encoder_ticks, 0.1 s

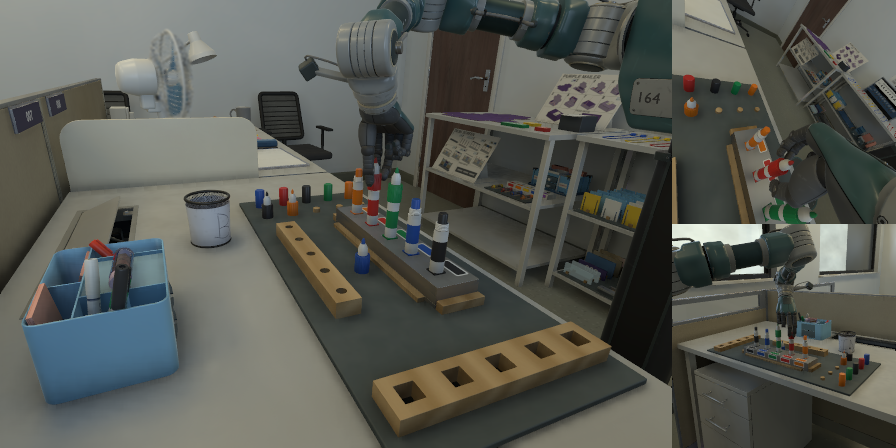R joints 104 32 -118 85 -72 107 7, 506 -199 134, 1 0 -100, -75 -66 -1, 33, tips 15 23 125, 24 71 126, 6 71 125, -10 40 66, -21 39 59. Torso joints 621. Base. Camera 841 393 304, -38 -85 -36, -92 40 3
3228,2410,702,3014,1230,3265,2124,33,15,23,125,24,71,126,6,71,125,-10,40,66,-21,39,59,621,0,0,2048

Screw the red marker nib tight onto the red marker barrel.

3264,2419,674,3146,1077,3229,1920,33,15,23,125,23,72,125,6,71,125,-10,40,65,-21,39,59,621,0,0,2048
